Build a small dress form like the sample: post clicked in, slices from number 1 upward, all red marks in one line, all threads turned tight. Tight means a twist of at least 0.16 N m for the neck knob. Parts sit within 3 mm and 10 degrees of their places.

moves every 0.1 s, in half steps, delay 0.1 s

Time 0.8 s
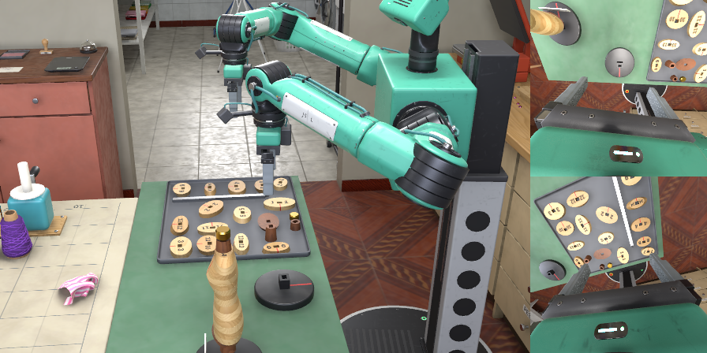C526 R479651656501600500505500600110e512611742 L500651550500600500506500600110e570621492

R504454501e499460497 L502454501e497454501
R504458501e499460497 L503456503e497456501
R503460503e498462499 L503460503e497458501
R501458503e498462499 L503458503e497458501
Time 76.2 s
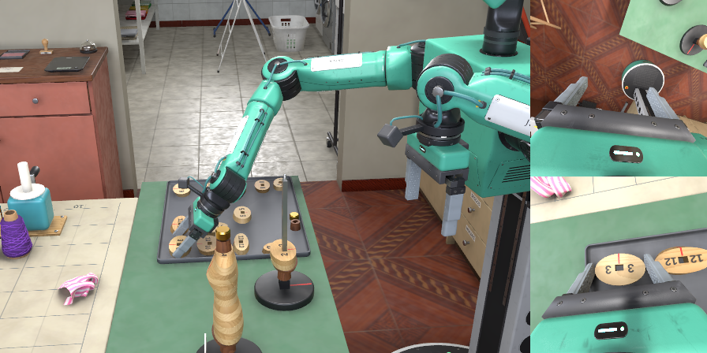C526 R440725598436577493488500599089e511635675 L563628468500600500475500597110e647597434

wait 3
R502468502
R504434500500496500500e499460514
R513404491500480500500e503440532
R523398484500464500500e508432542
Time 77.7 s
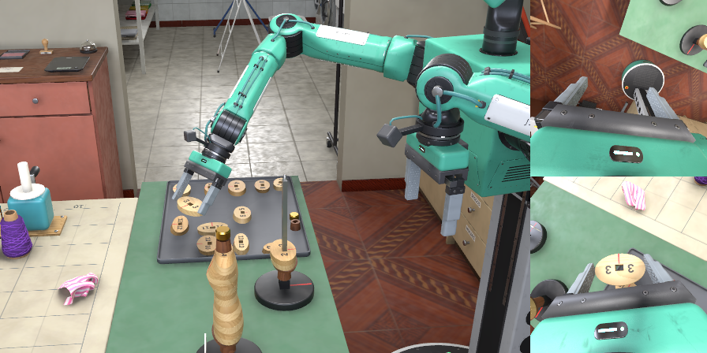C526 R452689588456577453426500568089e515607689 L563628468500600500475500597110e647597434

R536444477500446500500
R538448477500444498500
R538448477498444498500
R542448476498444500500
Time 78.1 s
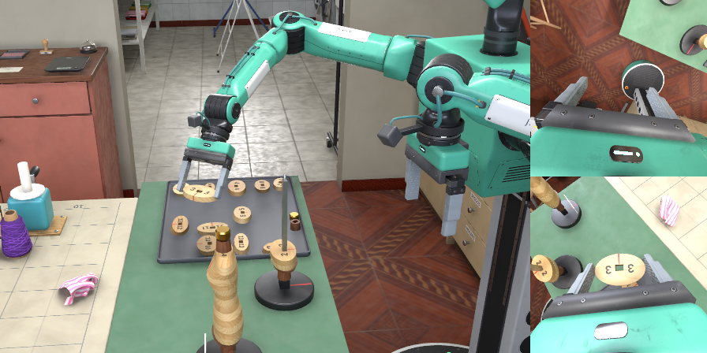C526 R459678582478577440406500535089e517609693 L563628468500600500475500597110e647597434

R542450478498446500500e491520485
R544452478500444500500e488512475
R544454478500444500500e485506465
R544458478500446502500
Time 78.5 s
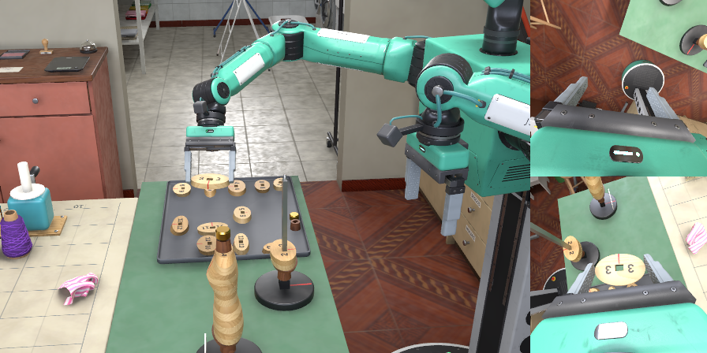C526 R467668578503576436400501496089e516613691 L563628468500600500475500597110e647596434

R544460476500446500500
R546462478500446500500
R548466478500446500500
R548466478500446500500e485494443
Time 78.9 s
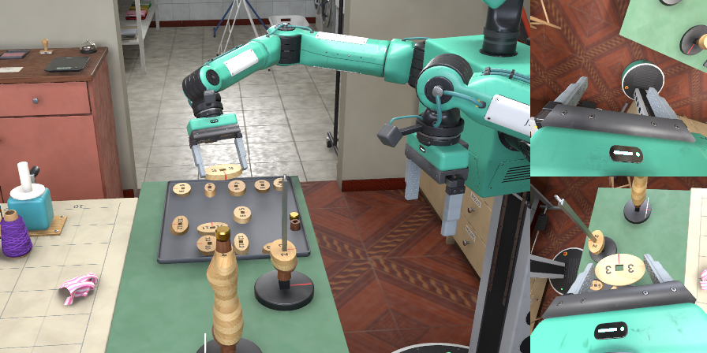C526 R476659573528576442410500457089e513614683 L563628468500600500475500597110e647597434

R548468478500446500500e485488435
R548470478500446500500
R548474478500446500500
R548476480500446500500
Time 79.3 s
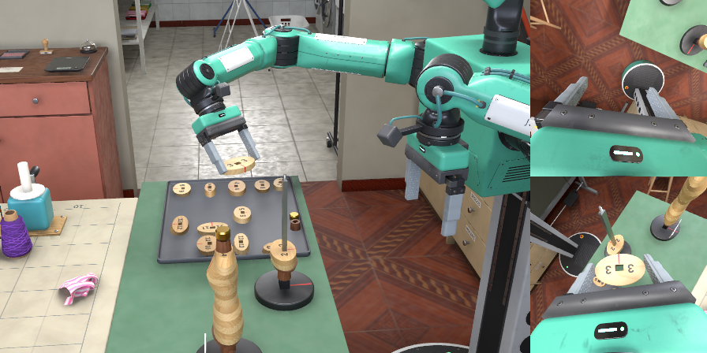C526 R486653568548576457433500426089e510612671 L563628468500600500475500597110e647597434

R550478480500446500500e494490428
R552478478500448500500e496488426
R552480476500448500500e497490420
R550484476500446500500e501492420
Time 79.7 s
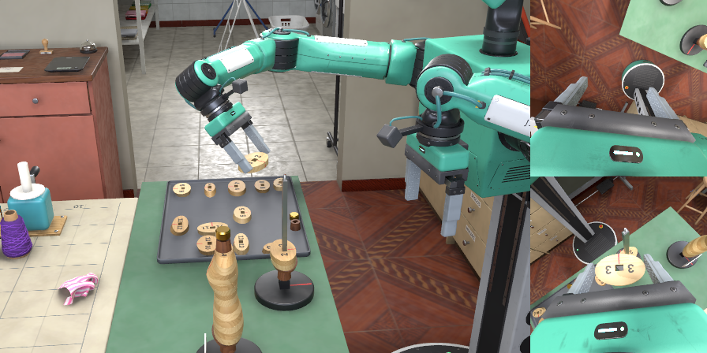C526 R496649563561576478466500406089e508611657 L563628468500600500475500597110e647597434

R550486478500446500500
R548488478500450500500
R541492483500458500500
R531494487500468500500
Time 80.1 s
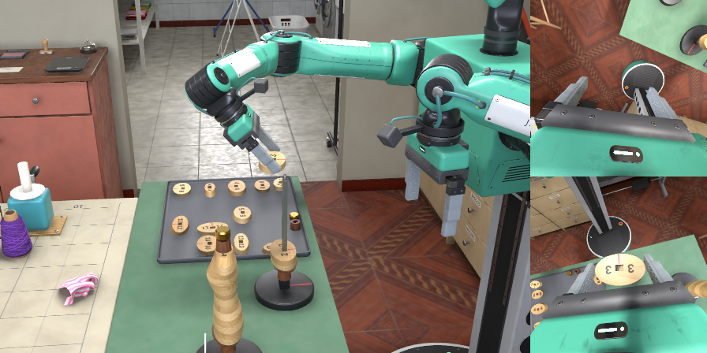C526 R506646557565576502504500400089e509609642 L563628468500600500475500597110e647596434

R520496494500482500500
hold
hold
R500498504
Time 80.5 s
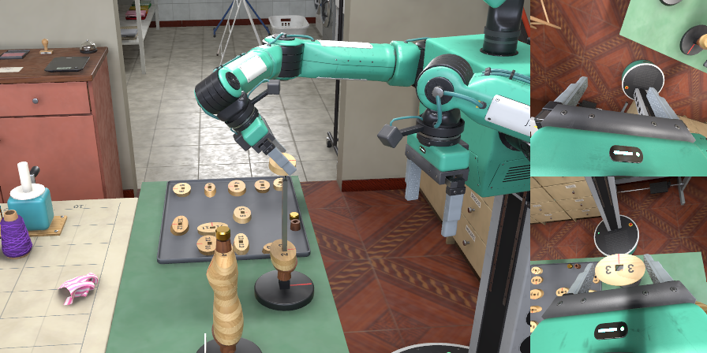C526 R510645555564576512519500402089e509609635 L563628468500600500475500597110e647596434

R502500500
R505508492
R507516483e504502476
R505514488e504500480
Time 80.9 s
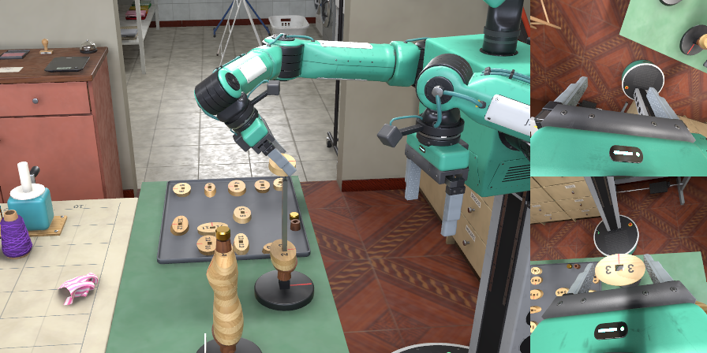C526 R510646554564576512519500402089e510610635 L563628468500600500475500597110e647596434

R502508496e503502490
R502506502e499508492
R502510504
R502514504
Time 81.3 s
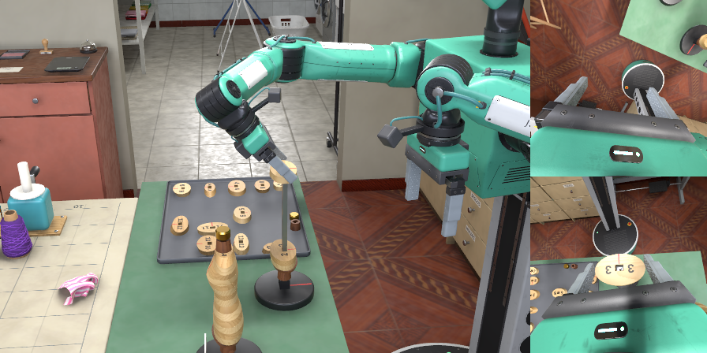C526 R511649552564576512519500402089e510610633 L563628468500600500475500597110e647597434

R502516504
R502514504
R502514504
hold
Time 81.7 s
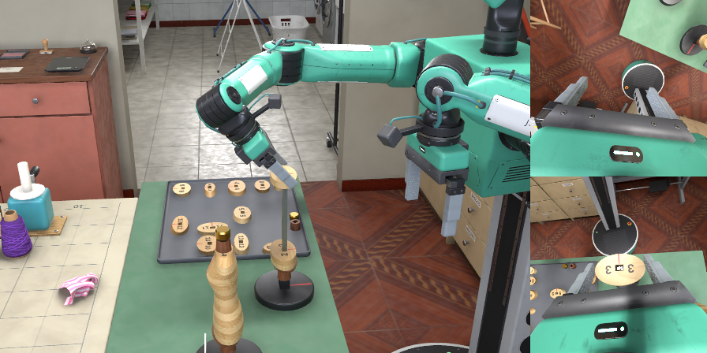C526 R511652552564576512519500402089e510612633 L563628468500600500475500597110e647596434

hold
R500498502
hold
R502504502
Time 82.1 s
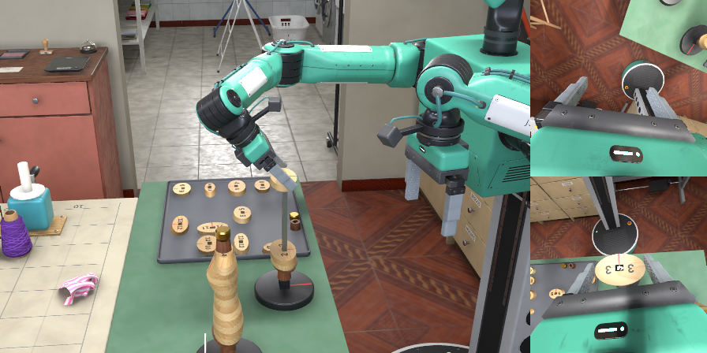C526 R511653552564576512519500402089e510613633 L563628468500600500475500597110e647596434

R502530504
R502564504e500530496
R500598504e499548492 Le496504498
R500616502e501560490 Le498494500
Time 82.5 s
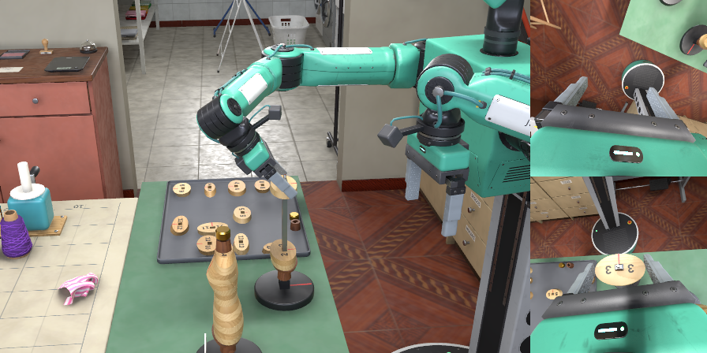C526 R511660552564576512519500402089e509616633 L563628468500600500475500597110e646597434

R502624502500500502500e503566486
R502622504e507568487
R502596504e507554487
R502568502e507534485
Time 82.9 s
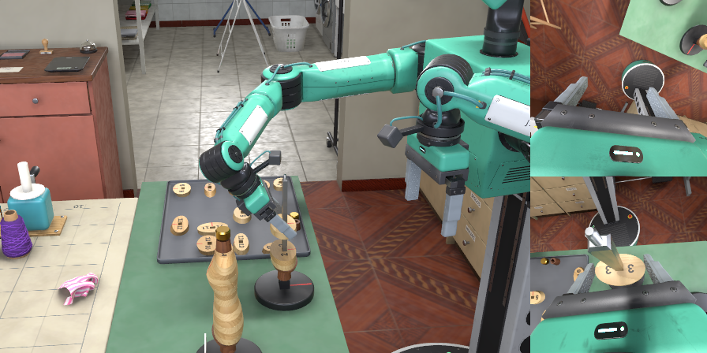C526 R511685552564576513519501402089e510629632 L563628468500600500475500597110e647596434

R502538502
hold
hold
hold
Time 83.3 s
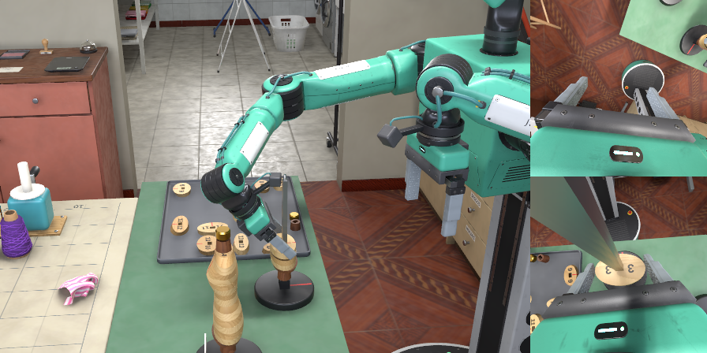C526 R511695552563576513519501402089e511634631 L563628468500600500475500597110e647596434

hold
hold
R502502502
R502506502
R502508502
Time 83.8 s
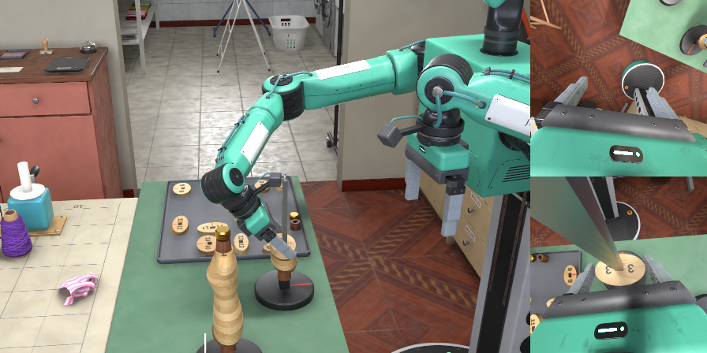C526 R511695552563576512519501402089e511634631 L563628468500600500475500597110e647596434

R502506504
R502508504
R502498504
hold
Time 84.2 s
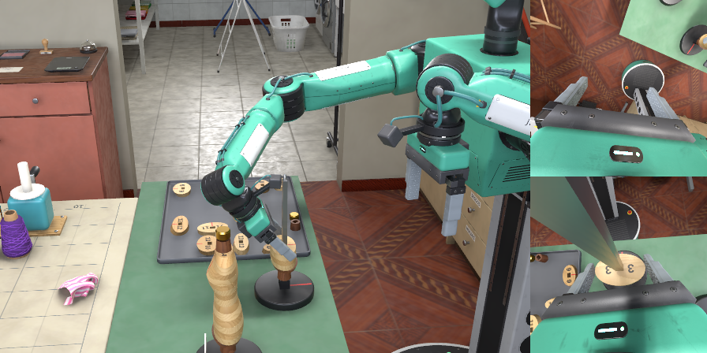C526 R511696552564576512519500402089e511635630 L563628468500600500475500597110e647596434

hold
R500498502
hold
hold
R502498504500500500511
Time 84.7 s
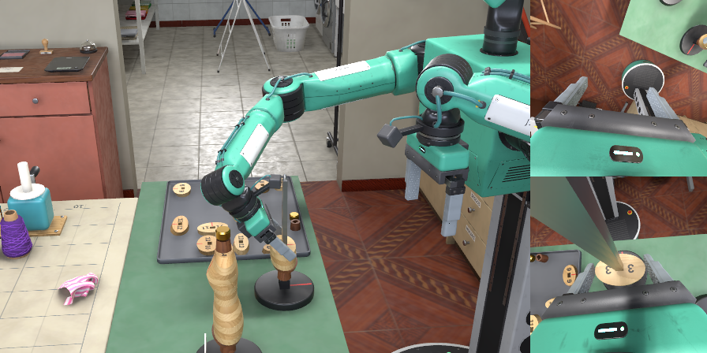C526 R511696552564576512519501402089e511635630 L563628468500600500475500597110e647596434

hold
hold
hold
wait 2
R474484498
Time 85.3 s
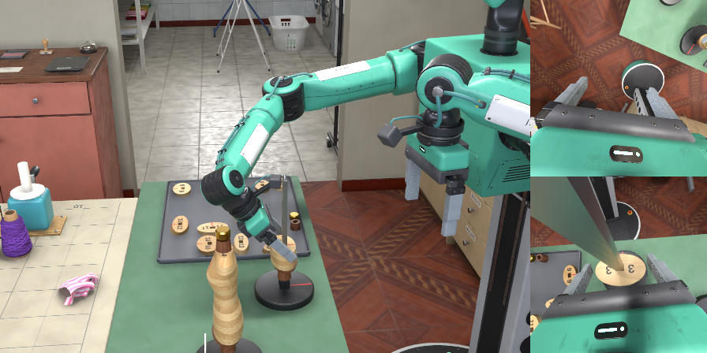C526 R511696552564576513519501402100e511635630 L563628468500600500475500597110e647596434

R446470497500506500465
R438468507500524500500
R450480524500542500500e490492545
R467492539498552500500e483494582
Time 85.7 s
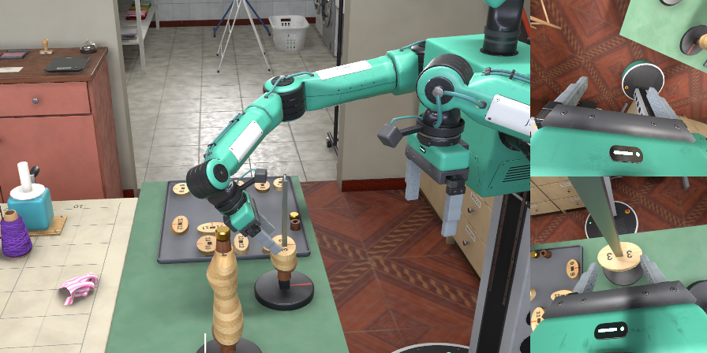C526 R502692552564576508512501401067e511633629 L563628468500600500475500597110e647596434

R482498546498554500500e486502601
R492502545500556500500e493508609
R492504543500556500500e499508604
R491506541500556500500e505508602
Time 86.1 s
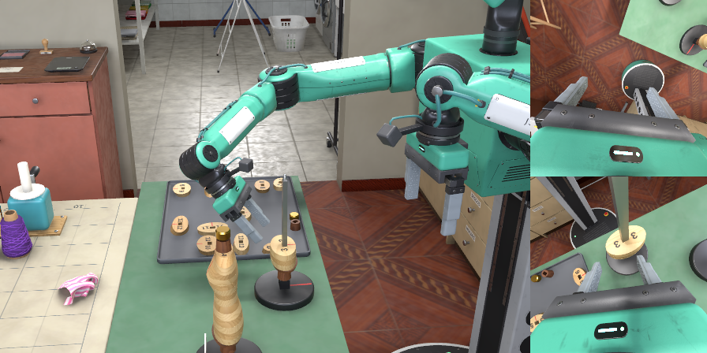C526 R497691560562576483474501404065e508633649 L563628469500600500475500597110e647596434

R492504543500554500500e511502601
R490504545498554500500e514500597
R488504547498554500500
R488504547500554500500
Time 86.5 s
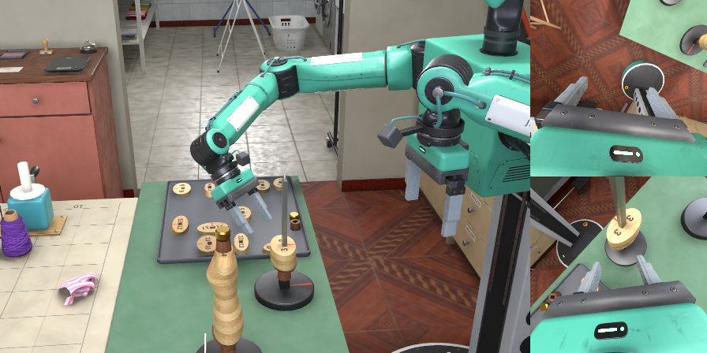C526 R495693568551577460438500422065e510633671 L563628468500600500475500597110e647596434

R488504545500554500500
R488504545500554500500e529486582
R488506547500556500500e531480578
R486504549498556500500e532482572
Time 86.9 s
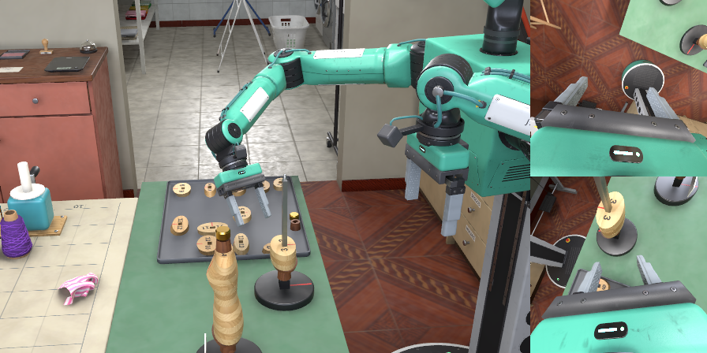C526 R492694577531577444412501452065e516632690 L563628468500600500475500597110e647596434

R486506549498554500500e531482564
R484504552500554500500
R486504551502554500500
R486506551500554500500
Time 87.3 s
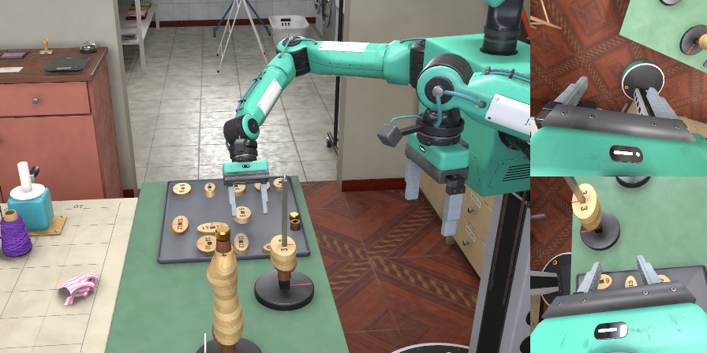C526 R488695587507576436401500490065e522627704 L563628468500600500475500597110e647596434

R486506551500554500500
R486506553500556500500
R488504553500556500500
R489506555500556500500
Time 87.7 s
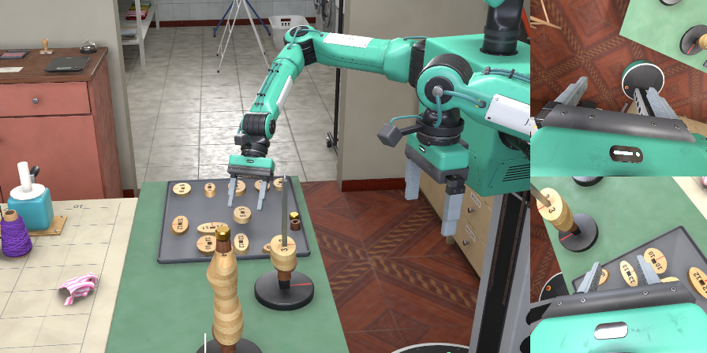C526 R485697598481577439404500529065e528622713 L563628468500600500475500597110e647596434

R487504555500556500500
R487506555500556500500e522524524
R487506557500556500500e520524520
R487504557498556500500e517522517
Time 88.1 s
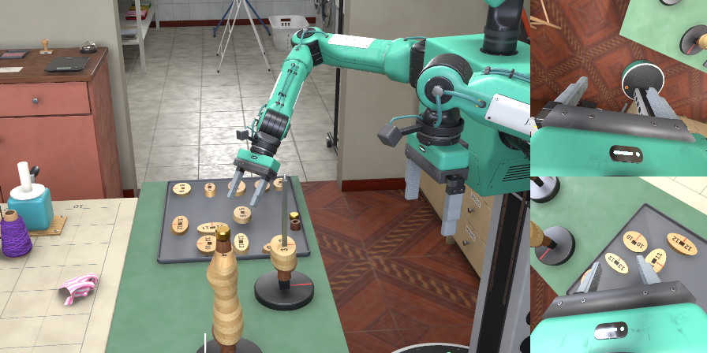C526 R482698609459577451423500564065e534625720 L563628468500600500475500597110e647596434

R487504559500556500500e513520513
R491504557500554500500e506514505
R491506559500554500500
R491504559500556502500
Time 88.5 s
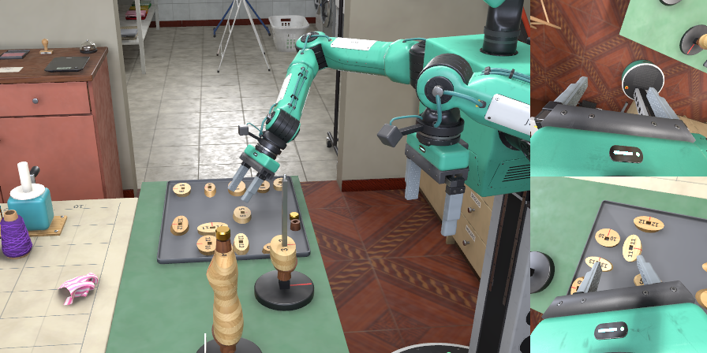C526 R480699621443577470454500589065e537629723 L563628468500600500475500597110e647596434

R493506559500556500500
R495506559500556500500
R495506561500556500500
R495506561500554500500e489506485
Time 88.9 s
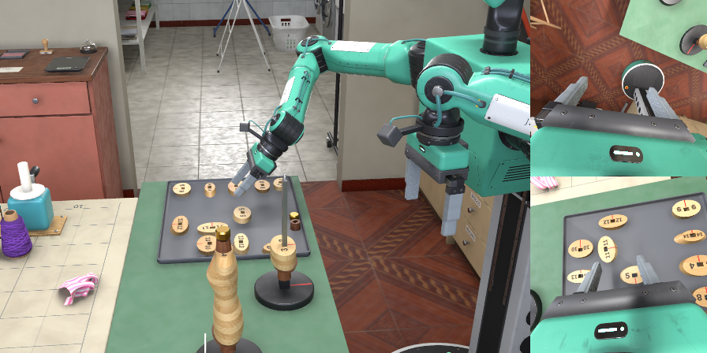C526 R478701633436577495492501600065e537632723 L563628468500600500475500597110e647596434

R495504559500554500500
R497504558502554500500
R499506558502556500500
R501506558500556500500
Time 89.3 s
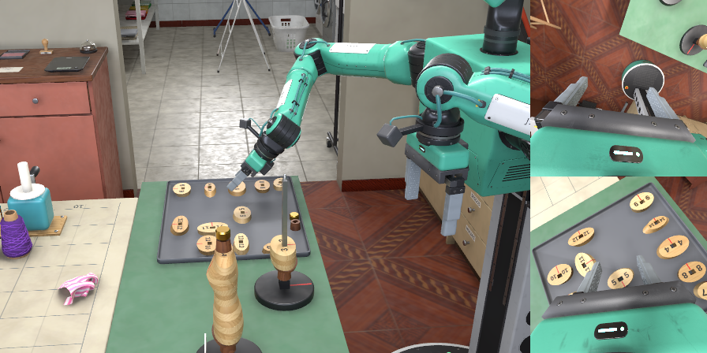C526 R476702646439577520531500595065e536634721 L563628468500600500475500597110e647596434

R501504558500554500500e491508489
R501504558500554500500e489502487
R501504558500554500500
R503506556500554500500
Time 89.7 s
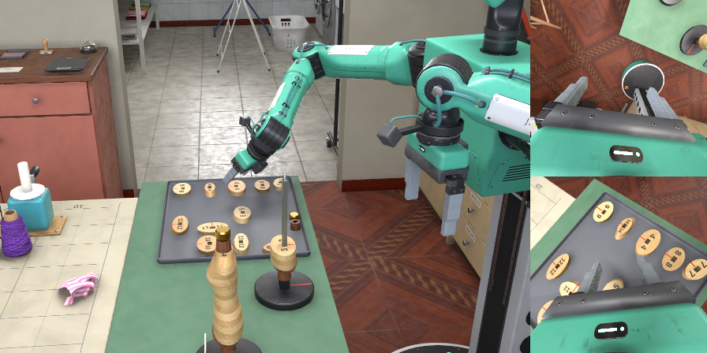C526 R476703658452577542566500575065e534636719 L563628468500600500475500597110e647596434

R503506556500556500500
R503508556500556500500
R503510556500554500500
R505522560500554500500e495510492
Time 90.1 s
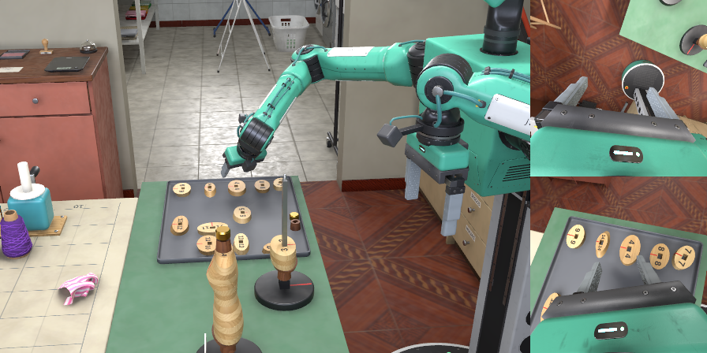C526 R476705669472577558590500543065e534638717 L563628468500600500475500597110e647596434

R505536560500550500500
R502544552500536500500
R501546536500518500500
R502530518500506500500
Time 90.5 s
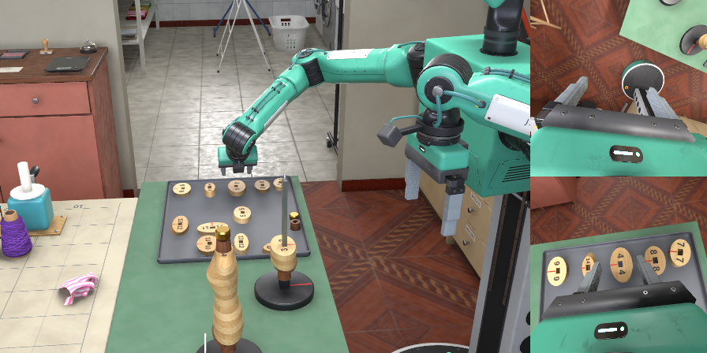C526 R476712681493577564599500510065e534641717 L563628468500600500475500597110e647596434

hold
R502498500500500500500
hold
R500502502
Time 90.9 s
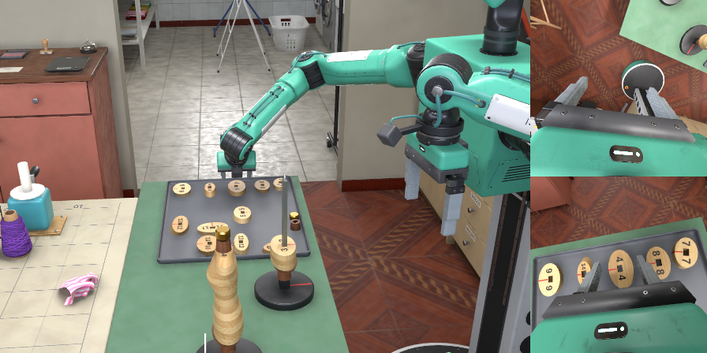C526 R476716683495577564600500507065e534642717 L563628468500600500475500597110e647596434

R502518504
R504534504
R504540502
R502534502
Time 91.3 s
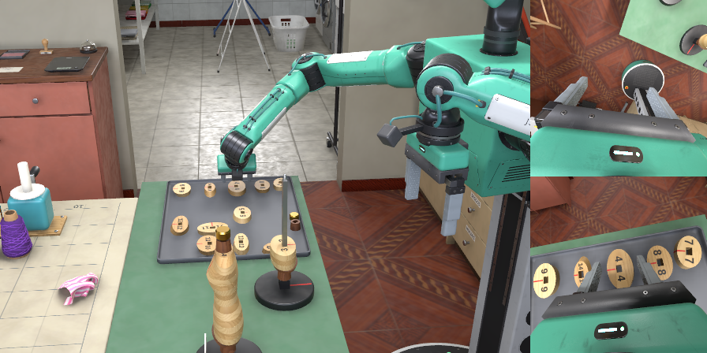C526 R477720684496577564600500507065e534644716 L563628468500600500475500597110e647596434

R502522500
hold
hold
hold
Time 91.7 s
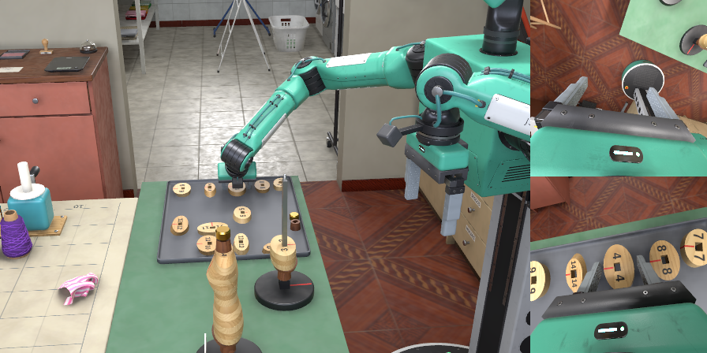C526 R477725684496577564600500507065e534646715 L563628468500600500475500597110e647596434

R502498502
R502498502500500500471
hold
hold
hold
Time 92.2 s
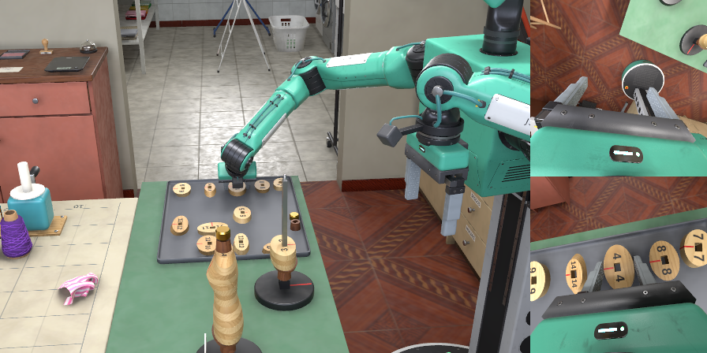C526 R477725684496577564600500507054e534646715 L563628468500600500475500597110e647596434

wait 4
R502498498
hold
hold
hold
R500466502e498482504
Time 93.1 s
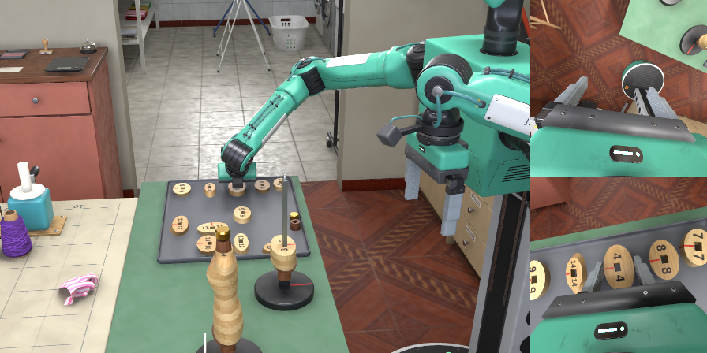C526 R477725683496577564600500507054e534646715 L563628468500600500475500597110e647596434

R500430502500496500500e501466514
R500398498500488500500e508456523
R500384498500478500500e514454529
R498374496500464500500e523448536
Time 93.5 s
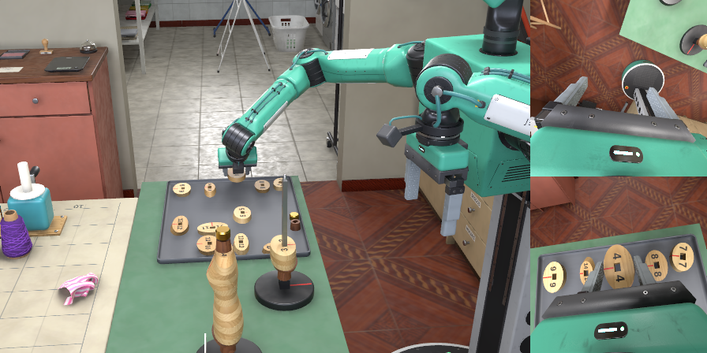C526 R476710683491577564599500514054e535640718 L563628468500600500475500597110e647596434

R498376494500454500500e529448540
R495376492500448500500e533448539
R495378490500446500500
R495382486500446500500
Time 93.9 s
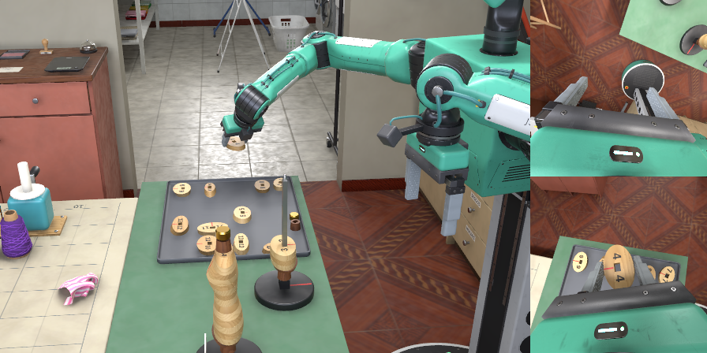C526 R475684682471577557589500546054e541629727 L563628469500600500475500597110e647596434

R498390480502446500500
R501400470500446502500
R505410459500446502500
R508422447500446500500
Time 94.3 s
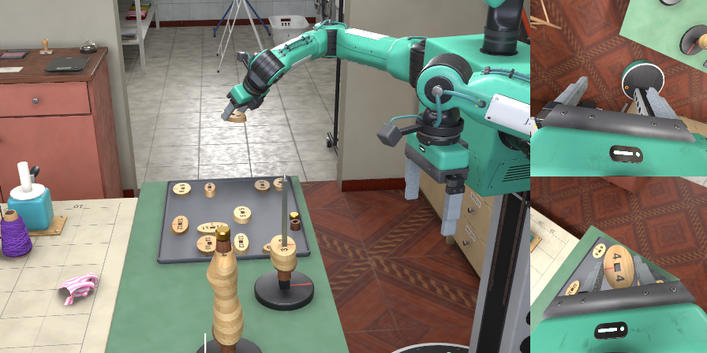C526 R475662676451577541564500577054e549623733 L563628469500600500475500597110e647596434

R511434437500446500500e508480503
R512444427500444500500e502478500
R515452418500444500500
R521458410500446500500
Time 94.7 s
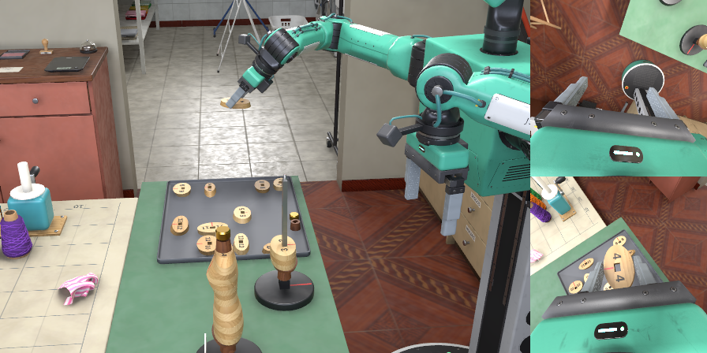C526 R477649662439577519529499596054e552618735 L563628469500600500475500597110e646596434

R522464406500446500500
R524470400500446500500
R525476396498444500500
R527482391498444500500
